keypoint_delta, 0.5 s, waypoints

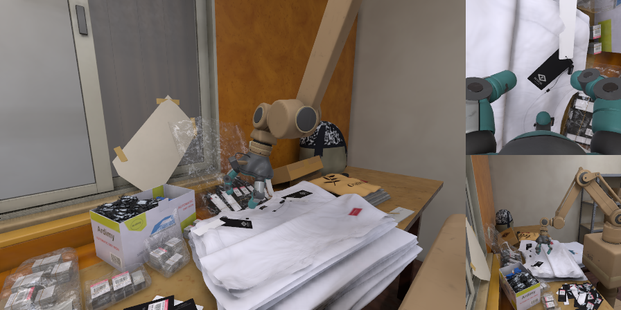R 33 218 559, -30 95 -2, -30 -7 95, 74, tips 0 -47 120, 41 24 119, -41 24 119. Camera 371, 0 18 98, 100 3 0

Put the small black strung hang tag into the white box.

R497507501501500495498499504t500501500i500501500m500501500
